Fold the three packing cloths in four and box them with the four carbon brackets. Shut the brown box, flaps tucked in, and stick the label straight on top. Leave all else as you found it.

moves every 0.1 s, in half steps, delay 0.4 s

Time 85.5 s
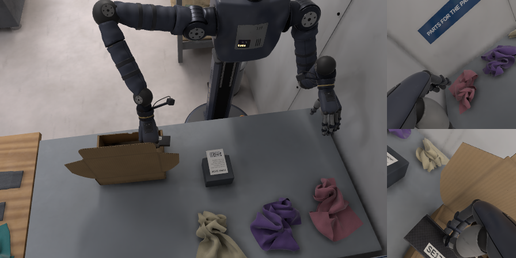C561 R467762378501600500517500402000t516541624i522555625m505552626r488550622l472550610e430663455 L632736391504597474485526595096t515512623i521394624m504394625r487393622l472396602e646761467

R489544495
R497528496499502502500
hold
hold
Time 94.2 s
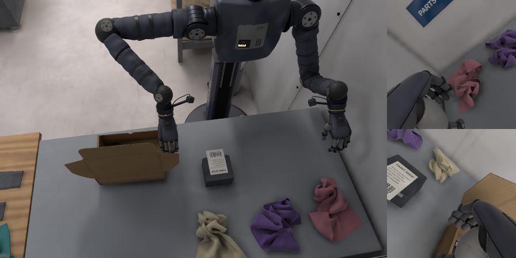C561 R488761380500600500518500402057t515510624i521583625m504583625r487583622l473586609e426683455 L644752375503599483482517597043t515482624i521425626m504424625r488424622l473422609e648760467

R575500510500502500500 L527534467504498500500
R574500512500502500500 L526532466504498500500
R568500511500502500500 L524530469504498500500
R560500509 L522526473504498502500
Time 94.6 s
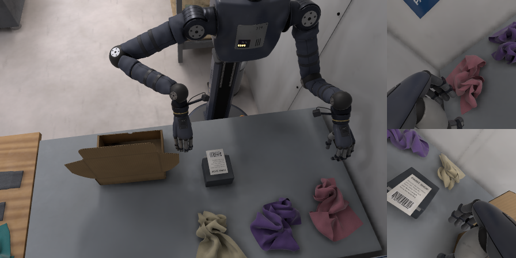C561 R502761382500600500516500401057t515510624i521583625m504583625r487583622l473586609e431716455 L650759368503599487480514597039t515479624i521426625m504424625r488424622l473423609e649759464

R547500508 L517520479502498501500
R535500506 L511514486
R519498503500502500500 L506506492500500500500
R506498501
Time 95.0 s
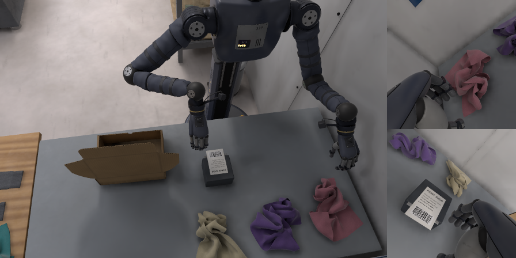C561 R517761384500600500515500401057t515510624i521583625m504583625r487583622l473586609e443733447 L655766361502600491479510597041t515481624i521425625m504425625r488424622l473423609e650757460

R500500500500500500500 L500500500
hold
hold
hold
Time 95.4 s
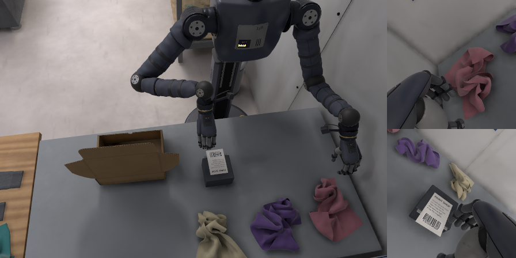C561 R524760385500600500514500401057t515510624i521583625m504583625r487583622l473586609e451739442 L658768358502600492478509597041t515481624i521425625m504425625r488424622l473423609e650756458

R504498500500500496500 L501502498
R510498498500500491500 L502506496
R517496497501500485500 L503508495502500501500
R522494495501500480500 L504512493
R528492493501500476500 L507514490503500499500
R530490493500500473500 L508516488503500499500
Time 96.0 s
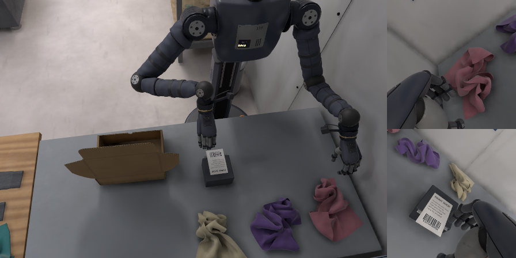C561 R524760385501600500514500401057t515510624i521583625m504583625r487583622l473586609e451739442 L658769358502600492478509597041t515481624i521425625m504425625r488424622l473423609e650756458

R532490493501500471500 L508516488502500501500
R532490493501500471500 L506518487502500501500
R533490492501500471500 L506518487502500501500
R533492492501502471500 L507518490502500501500
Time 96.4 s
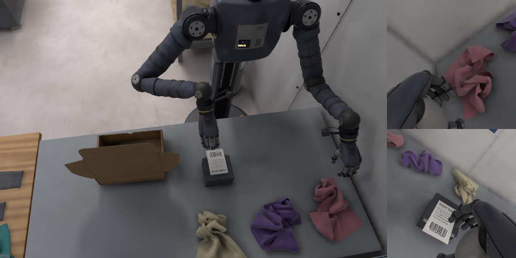C561 R529759384515599500514498401057t515510624i521583625m504583625r487583622l473586609e451741444 L658771357502600493478507597041t515481624i521425625m504425625r488424622l473423609e650756457

R533492492501502471500 L508518488502500501500
R532492493501500471500 L508516488503500499500
R532492493501500471500 L506516487
R533492492501500471500 L505518489502500501500
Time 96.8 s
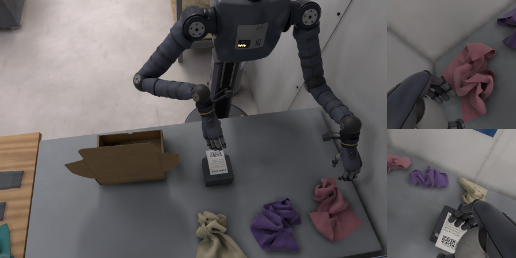C561 R537757382535594501514496401057t515510624i521583625m504583625r487583622l473586609e453743446 L660775354501600495478505597041t515481624i521425625m504425625r488424622l473423609e650755455

R533492492499500470500 L508518488502500501500
R534492494499500470500 L508516488502500501500
R534494494501502471500 L508516488502500501500
R533492492501502471500 L505518489502500501500
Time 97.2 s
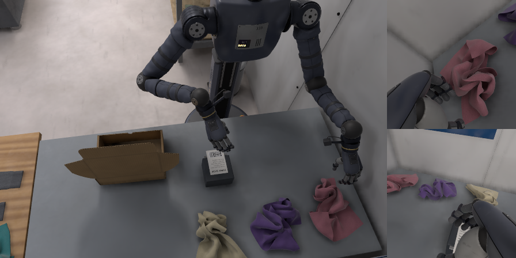C561 R545755381554584501512494401057t515510624i521583625m504583625r487583622l473586609e456747449 L662779352501600497478504597041t515481624i521425625m504425625r488424622l473423609e650754453

R530494493502500474500 L505516489502498501500
R527496495500500478500 L505512489502498501500
R520498496499500484500 L505510494503500499500
R514496498499500488500 L504508497
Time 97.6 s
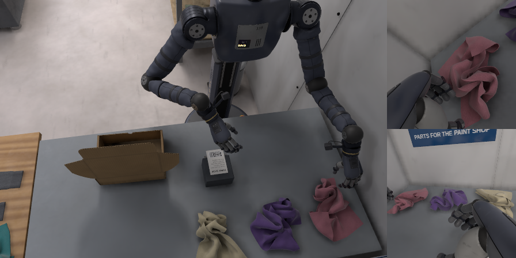C561 R552753379569573501511492401057t515510624i521583625m504583625r487583622l473586609e460752453 L663782349500600498478502598041t515481624i521425625m504425625r488424622l473423609e649752451

R507498499501500494500
hold
hold
L500500500
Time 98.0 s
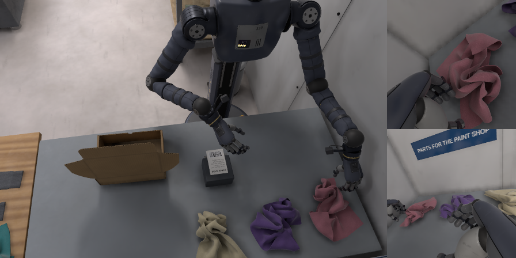C561 R559751378581559501509490401057t515510624i521583625m504583625r487583622l473586609e464755455 L664785347500600500477500597041t515481624i521425625m504425625r488424622l473423609e649751449

Lt500497500i500503500m500503500r500504500l500503500
L499504502500502500500t500495500i500502500m500502500r500506500l500505500
L499506502500504500500t500498500i500502500m500503500r500503500l500502500
L498512504500506500500t500494500i500503500r500505500l500505500
L496516505499508502500t501487498i500507499m500504499
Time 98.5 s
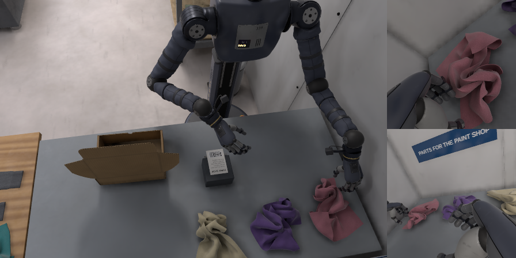C561 R560751378583556501508490401057t515510624i521583625m504583625r487583622l473586609e465756455 L664786347500600500478500597041t515481624i521425625m504425625r488424622l473423609e649751448

L495520506499510502500t500499500i500501500m500501500r500503500l500503500
L496522507498510499500t499505500i500498500m500499500r500496500l500496500
L498522504
L499520502
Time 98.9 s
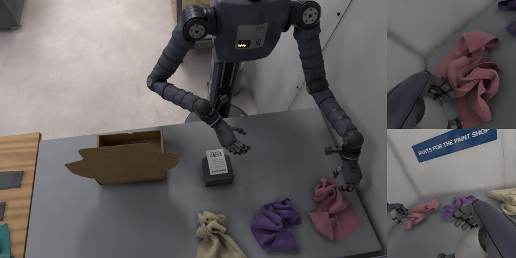C561 R560751378583556501508490401057t515510624i521583625m504583625r487583622l473586609e465756455 L664788347500600500481500598033t515476624i521429625m504428625r488430622l473428609e649751449

L499514497r500499500l500499500
L499510497
hold
L500502500
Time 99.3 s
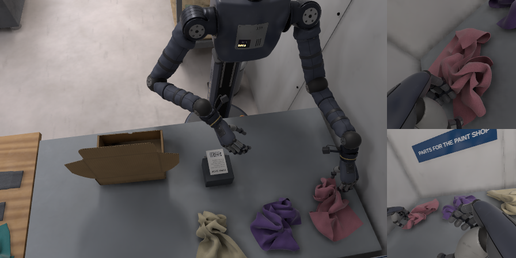C561 R560751378583556501508490401057t515510624i521583625m504583625r487583622l473586609e465756455 L664792348500600499486501599034t515477624i521428625m504428625r488428622l473426609e650752451

hold
hold
hold
L500502500
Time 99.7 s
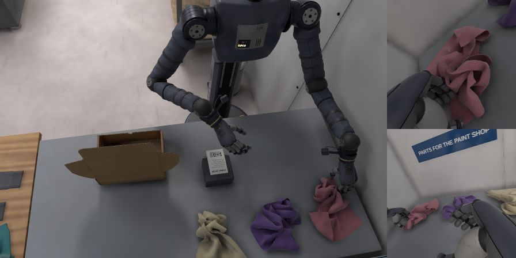C561 R560751378583556501508490401057t515510624i521583625m504583625r487583622l473586609e465756455 L663794348500600499486501599035t515478624i521428625m504428625r488427622l472425609e649752451

hold
L499502502
L499502502
L500504500
hold
L500502500
L500504500
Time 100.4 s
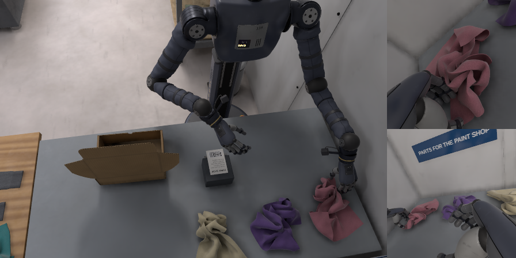C561 R560751378583556501508490401057t515510624i521583625m504583625r487583622l473586609e465756455 L663794348500600499486501599035t515478624i521428625m504428625r488427622l472425609e649753451

Lt500500501i500500501
L500502500502500501500
hold
Lt500501500
